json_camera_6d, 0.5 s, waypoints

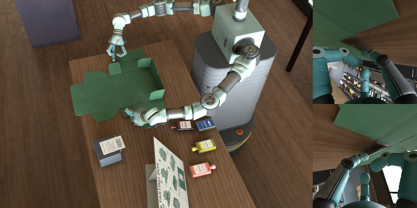R -266 -283 2167, -16 97 16, 48 22 -85, 9, tips 0 0 147, 16 10 108, -16 9 108. L -133 71 1896, -51 5 86, -3 100 -7, 10, tips 0 -1 147, 17 -10 108, -16 -10 108. Base. Camera 1586, 1 -61 -80
{"right": {"position": [-0.266, -0.283, 2.167], "rotation": [0.861, 0.055, 0.506, 0.483, 0.222, -0.847], "gripper": 0.009, "thumb": [0.000, 0.000, 0.147], "index": [0.016, 0.010, 0.108], "middle": [-0.016, 0.009, 0.108]}, "left": {"position": [-0.133, 0.071, 1.896], "rotation": [0.860, 0.061, 0.506, -0.029, 0.997, -0.070], "gripper": 0.010, "thumb": [0.000, -0.001, 0.147], "index": [0.017, -0.010, 0.108], "middle": [-0.016, -0.010, 0.108]}, "base": [0.000, 0.000, 0.000]}

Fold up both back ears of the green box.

{"right": {"position": [-0.266, -0.280, 2.175], "rotation": [0.862, 0.054, 0.504, 0.479, 0.238, -0.845], "gripper": 0.009, "thumb": [0.000, 0.000, 0.147], "index": [0.016, 0.010, 0.108], "middle": [-0.017, 0.009, 0.108]}, "left": {"position": [-0.132, 0.079, 1.902], "rotation": [0.861, 0.054, 0.505, -0.012, 0.996, -0.087], "gripper": 0.010, "thumb": [0.000, -0.001, 0.146], "index": [0.016, -0.009, 0.108], "middle": [-0.016, -0.009, 0.109]}, "base": [0.000, 0.000, 0.000]}
